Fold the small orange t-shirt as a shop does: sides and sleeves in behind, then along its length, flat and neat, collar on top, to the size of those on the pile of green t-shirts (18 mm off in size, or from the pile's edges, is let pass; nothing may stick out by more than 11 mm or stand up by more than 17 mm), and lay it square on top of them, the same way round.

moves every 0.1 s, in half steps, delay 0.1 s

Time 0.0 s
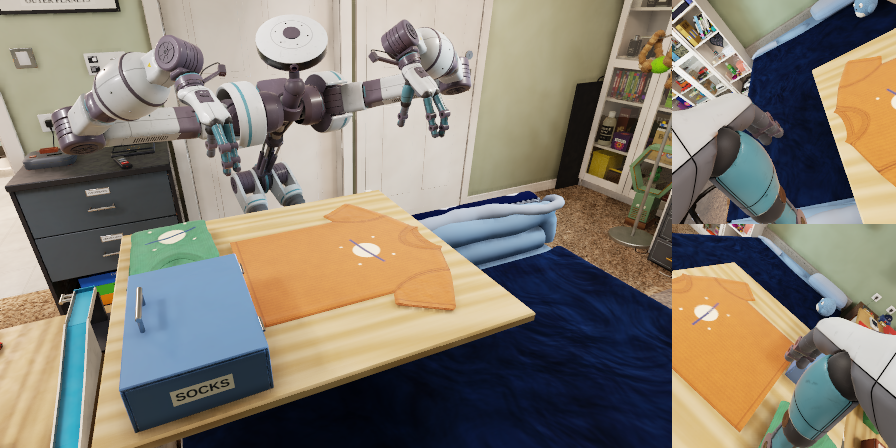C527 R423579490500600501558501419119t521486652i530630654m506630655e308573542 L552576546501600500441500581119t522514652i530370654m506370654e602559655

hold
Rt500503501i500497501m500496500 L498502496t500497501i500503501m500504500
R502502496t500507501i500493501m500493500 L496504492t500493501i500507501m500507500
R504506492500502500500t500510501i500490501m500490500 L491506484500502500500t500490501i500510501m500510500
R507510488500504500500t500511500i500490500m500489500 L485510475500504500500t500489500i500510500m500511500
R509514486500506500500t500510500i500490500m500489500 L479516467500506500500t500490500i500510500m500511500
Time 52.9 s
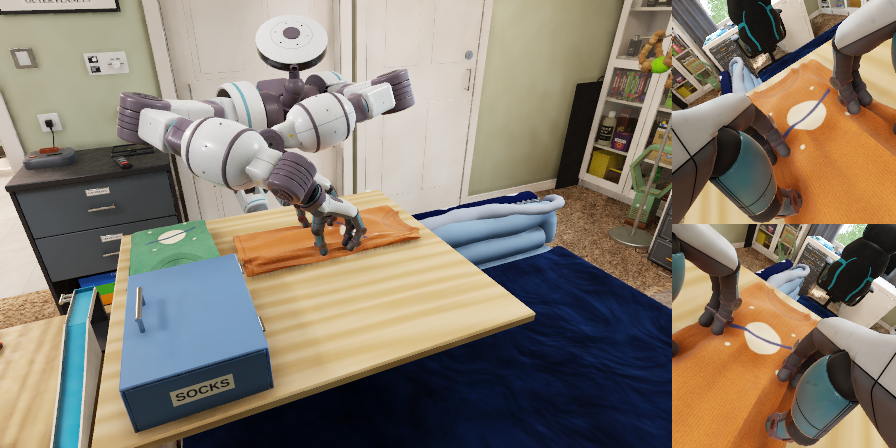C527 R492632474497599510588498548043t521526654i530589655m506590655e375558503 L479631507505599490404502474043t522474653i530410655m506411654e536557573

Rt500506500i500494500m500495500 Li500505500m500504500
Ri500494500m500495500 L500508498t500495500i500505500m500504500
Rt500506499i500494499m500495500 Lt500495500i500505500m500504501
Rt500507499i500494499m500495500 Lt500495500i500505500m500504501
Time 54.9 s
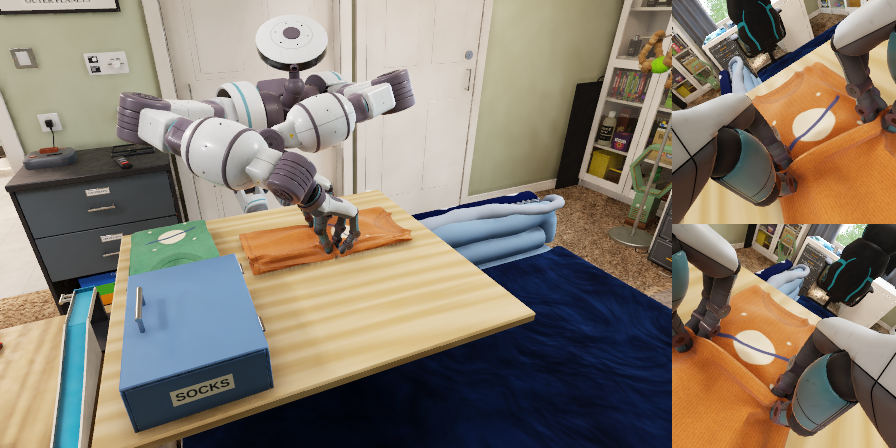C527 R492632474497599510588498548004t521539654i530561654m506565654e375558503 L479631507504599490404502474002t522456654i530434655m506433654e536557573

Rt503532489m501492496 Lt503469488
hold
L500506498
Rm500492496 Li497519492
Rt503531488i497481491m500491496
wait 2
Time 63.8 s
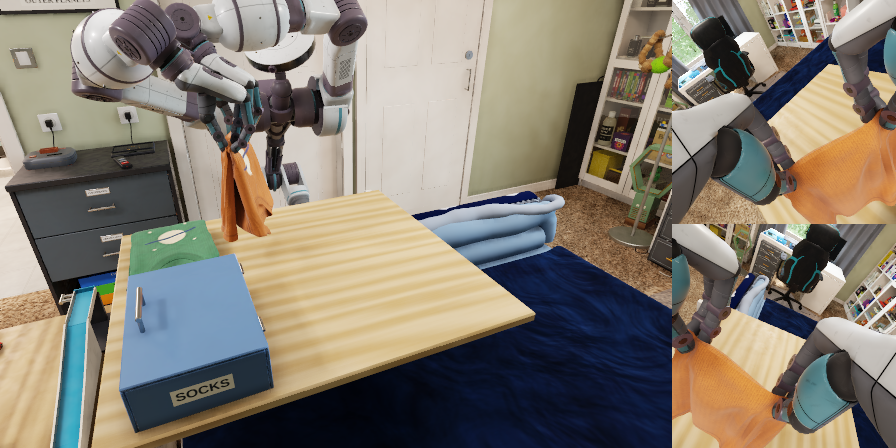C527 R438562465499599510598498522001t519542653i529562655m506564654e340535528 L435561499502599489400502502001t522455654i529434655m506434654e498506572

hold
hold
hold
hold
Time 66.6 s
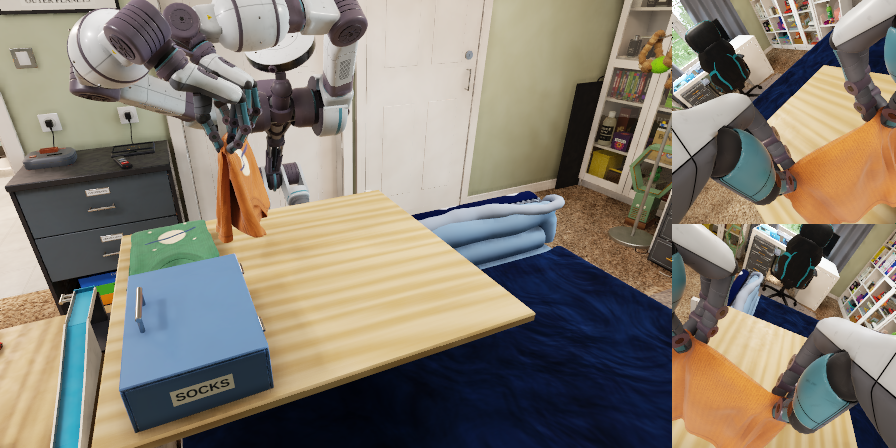C527 R436562463500600510599499517001t519542653i529562655m506564654e338535530 L434561499501599489400502507001t522455654i529434655m506434654e498507571

R465498484500520500500 L489500483500520502500e513522485
R459498486500522500500 L489500483500522502500e515528481
R459498486500524498500 L487498481498524500500e511520486
R457500486500524500500 L487500481498524500500
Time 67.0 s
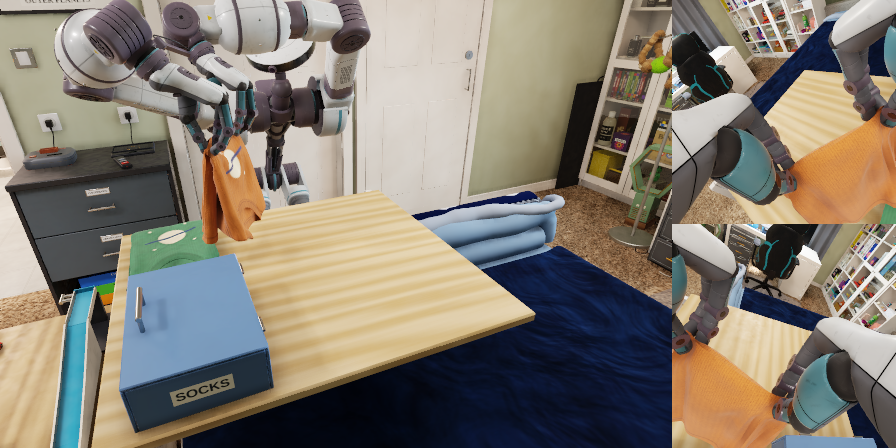C527 R428562461501599510600499503001t519542653i529562655m506564655e331536533 L432561496499599490402501521001t522455654i529433655m507434654e501512568

R457498484500524500500t506531489 L485500479498524500500
R457500484500524500500 L487500477500524500500
R459500486498524500500 L487500477500524500500
R457500486498522500500 L487500477498524502500
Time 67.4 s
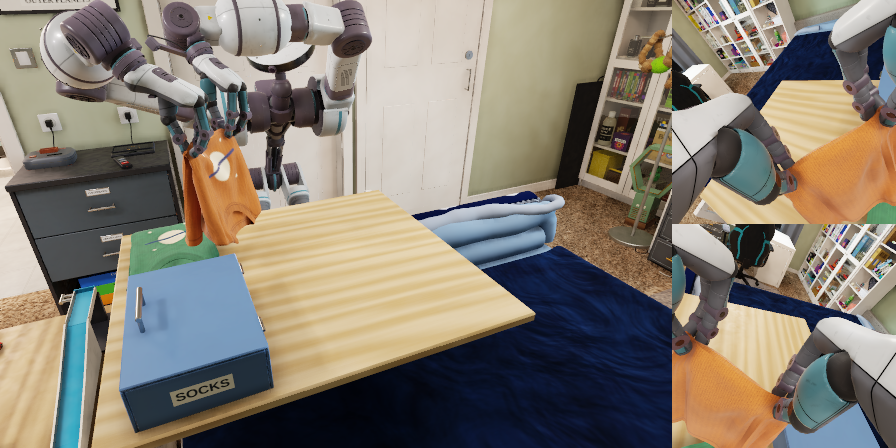C527 R419561457503599510599498485001t518542653i529562655m506564655e324537537 L429561491498599490407502538001t523455654i529433655m507434653e502514566

R457500486500522500500m500490495 L485500475498524502500
R459498486500524500500 L485500475500522502500
R459500486500524500500 L485500473500522500500e500504496
R459500486498524500500 L485500471498524500500e502502498
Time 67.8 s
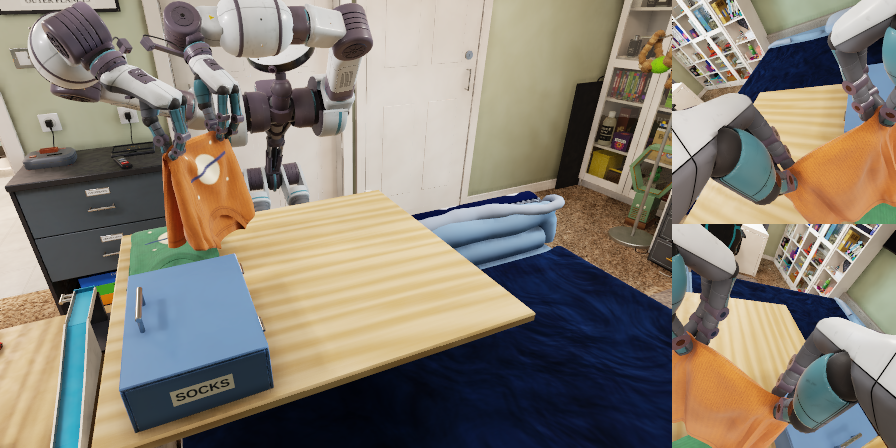C527 R410562454505599509595498468000t518542653i529562655m505564655e318538542 L426561486496599490415501553001t523455654i529433655m507434653e502516565

R458500488500524500500 L483500471498524500500
R458500488500524500500 L483502471500524502500
R461500486500522500500 L483500469500524502500
R461502486500522500500 L483500467498524502500e505526484
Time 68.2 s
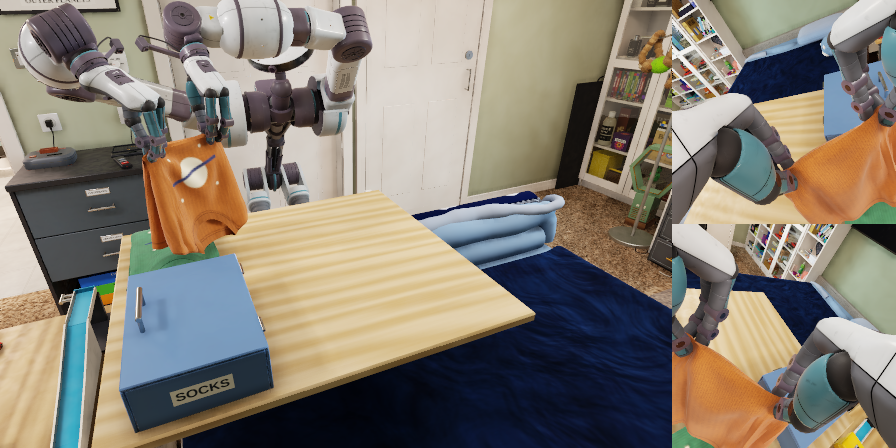C527 R401562452507599508588498452000t518542653i529561654m505564655e312538546 L422561480494599492426501567001t523455654i529433655m507434653e502517564

R461502486498524500500 L483502467498524500500e505538476
R465500486498524500500 L486502465498522500500e503536478
R467500486500522502500 L486502465498522502500e501524486
R469502487500522502500 L488502465500524502500e500518490
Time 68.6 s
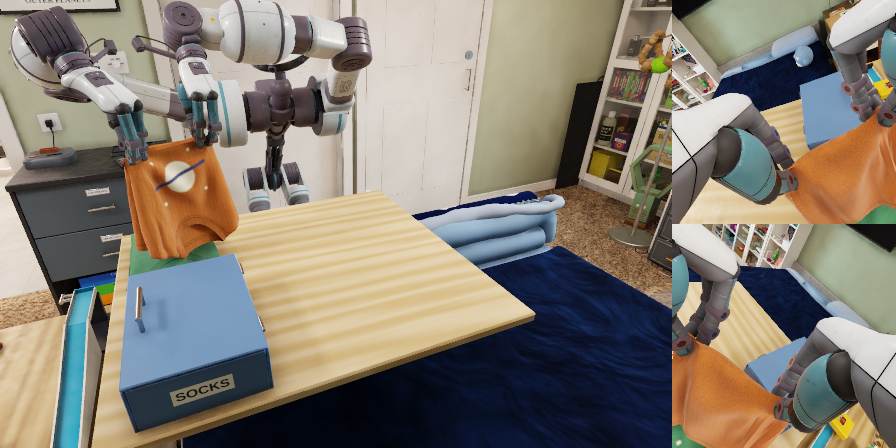C527 R393562448508599506578497438000t518542653i529561654m505564655e307539550 L419562473493599492438502579001t524455654i529433655m507435653e502524560

R473502485500524500500 L490502463500524502500e500514492
R475502485500522500500 L492502462498522502500e500516490
R479506483500522500500 L494506462498520500500
R483506481498520500500 L498508460498520500500
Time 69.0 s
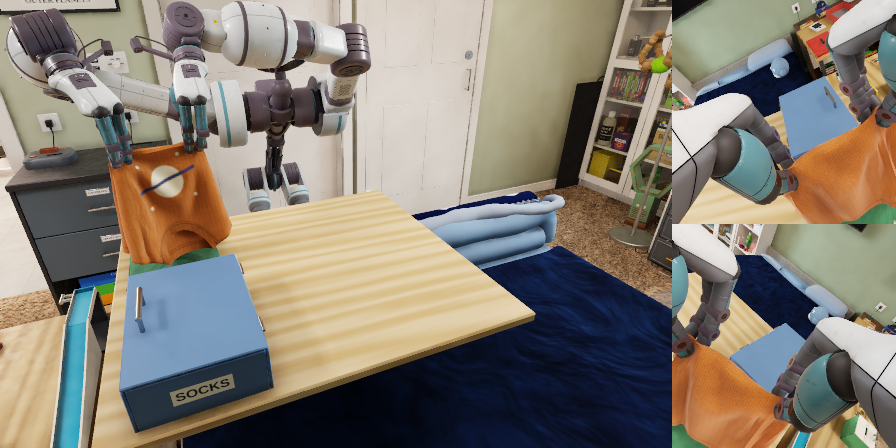C527 R387562445509599505567498426000t517543653i529561654m505564655e305539552 L416562465491599494452501588001t524455654i529433655m507435653e502527558

R485508481498518500500 L500510460498520502500
R489508481500518500500 L500508462498518502500
R493508484500516500500 L499508468500514502500
R495506486500512502500 L499506474500512500500
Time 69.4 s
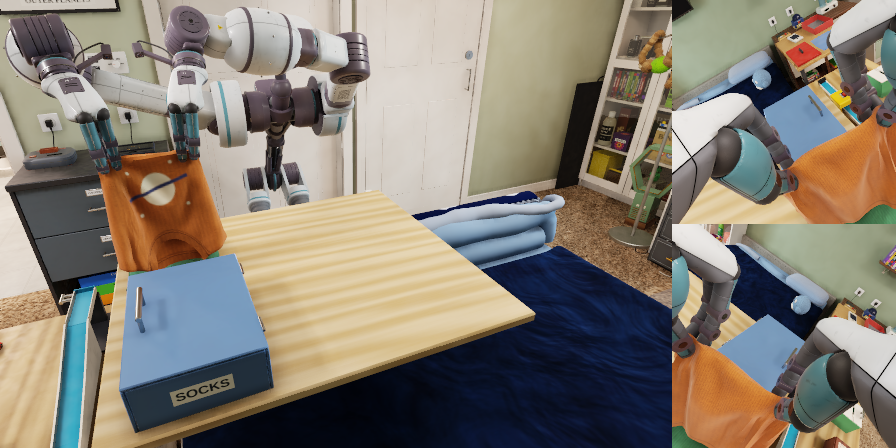C527 R384564441510599504556498417000t517543653i529561654m505564655e304539553 L416564457490599495465501594000t524455654i529433655m507435653e501532555

R496504492 L501506482498508500500
R498502496500504500500 L500502490498504500500
hold
Lm500507497
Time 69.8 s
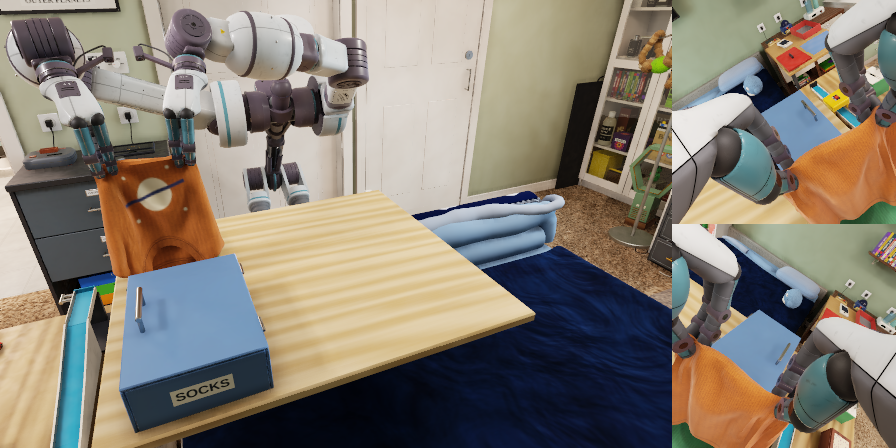C527 R383565439509600503551498414000t517543653i529561654m505564655e305538553 L416565453490599495471502596000t524455654i529433655m507435653e501535554

R500500500 L500500500
hold
hold
hold
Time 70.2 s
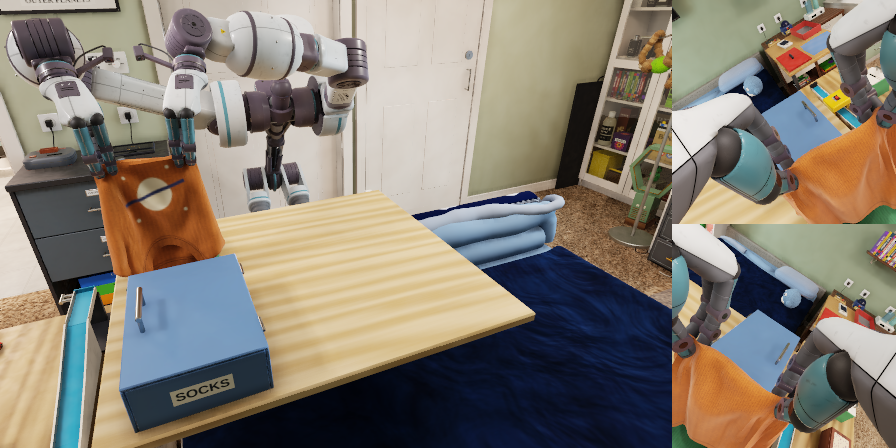C527 R383565439510599503551498414000t517543653i529561654m505564655e305538553 L416565453490599495471502596000t524455654i529433655m506435653e501535554

hold
hold
hold
hold
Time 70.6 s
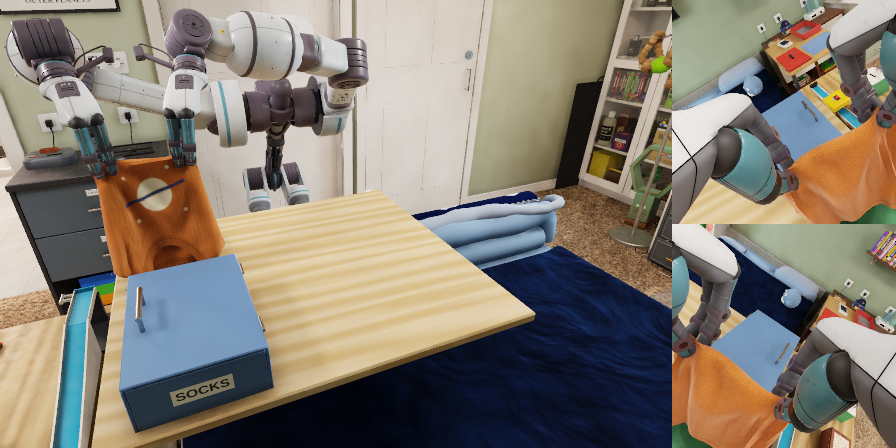C527 R383565439509599503551498414000t517543653i529561654m505564655e305538553 L416565453490599495471502596000t524455654i529433655m506435653e501535554

hold
hold
hold
hold
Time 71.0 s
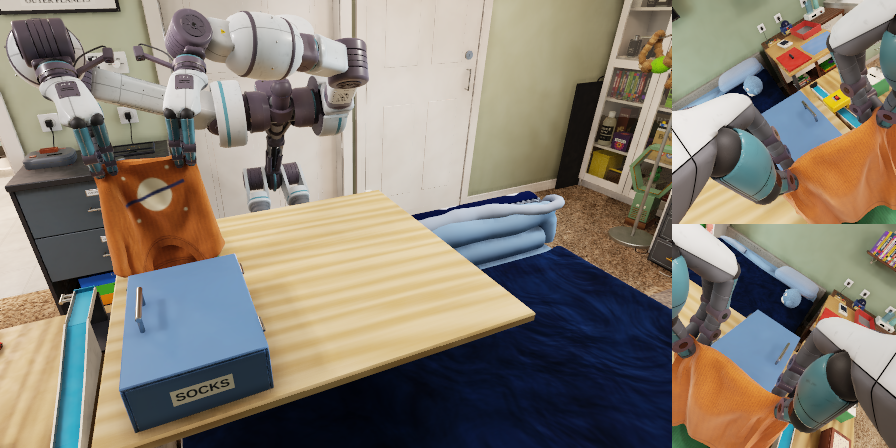C527 R383565439509599503551498414000t517543653i529561654m505564655e305538553 L416565453490599495471502596000t524455654i529433655m506435653e501535554

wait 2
R502500496 L500500496500502500500
R504502492 L502500492
R509502486 L509502486e500498502
R511502482498502500500 L513502483498500500500
